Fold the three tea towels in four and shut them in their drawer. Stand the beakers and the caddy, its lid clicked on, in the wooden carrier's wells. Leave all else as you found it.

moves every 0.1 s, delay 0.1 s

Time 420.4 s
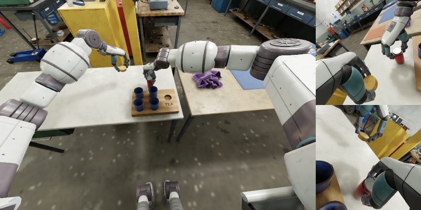C556 R483642402500600500434500575039t521526653i530588654m505582654e601555334 L436621413500600500432500427043t521476653i530411654m506415655e372588294

R509475500
R516476499e516484495
R521480498e519485493
R526485497e522489490
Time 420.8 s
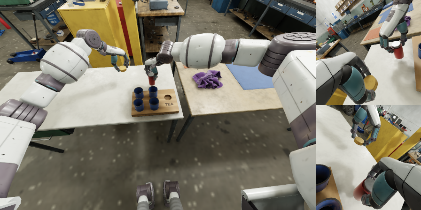C556 R488632402500600501434500575039t521526653i530588654m505582654e605550332 L436621413500600500432500427043t521476653i530411654m506415655e372588294

R527488495e524492488 L501499499
R528491493e525493486 L503499497e498497499
R528495489499500500500e525495485 L507500494
R526495486e525496484 L512498491
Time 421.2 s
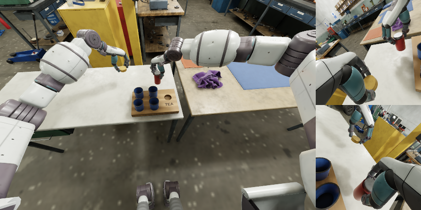C556 R499628400500600501434500575039t521526653i530588654m505582654e615547328 L436621412500600500432500426043t521476653i530411654m506415655e372588294

R524498481e524497484 L516500488
R521499479e523498484 L517499487500501500500
R519498478e521498484 L517498487
R517500475e520499484 L517500486
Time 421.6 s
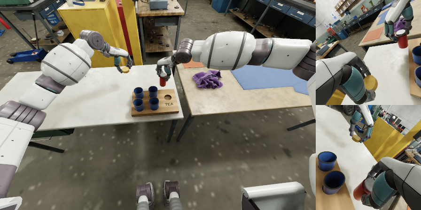C556 R509627392500600501434500575039t521526653i530588654m505582654e625545321 L443620408500600500432500427043t521476653i530411654m506415655e371589293

R514499474e519499484 L517500487499501500500
R511500472e517500485 L517499487
R509501472e516500486 L517499487500501500500
R508503471e515501486 L517499487
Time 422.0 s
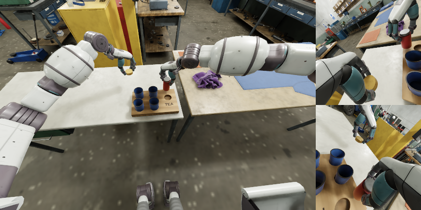C556 R514627382500600501434500575039t521526653i530588654m505582654e633546314 L450620402500600500431500428043t521476653i530411654m506415655e371590292

R506504472e513503487 L517499487
R504507477e510504490 L516497488500501500500
R502512482 L514500489
R502513489 L510501492
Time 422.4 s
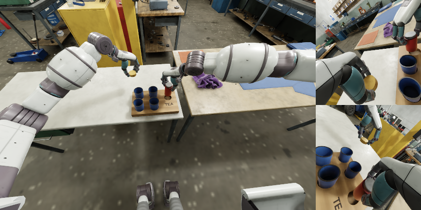C556 R516629371500600500434500575039t521526653i530588654m505582654e638547309 L456619397500600500430500428043t521476653i530411654m506415655e371591292

R501509494 L506499496
R500506497t502514497i499491498m501496499 L503500497
L502500499
hold
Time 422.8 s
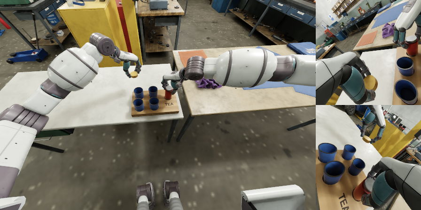C556 R517633368500600500434500575039t522526653i530588654m505582654e639549308 L459619395500600500430500428043t521476653i530411654m506415655e371592291

hold
R500501501
R500503501
R500507501
R500509500
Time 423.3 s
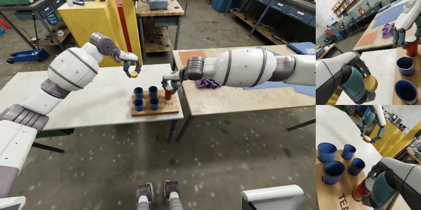C556 R517633369500600500434500575039t522526653i530589654m506582654e639549308 L459619395500600500430500428043t521476653i530411654m506415655e372592291

R500510500
R500510500
R500509500
R500507500
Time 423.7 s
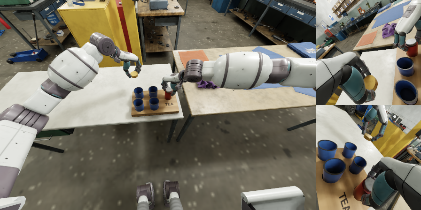C556 R517637369500600500434500575039t522526653i530589654m506582654e638551308 L459619395500600500430500428043t521476653i530411654m506415655e372592291

R500504500
R500503500
hold
hold
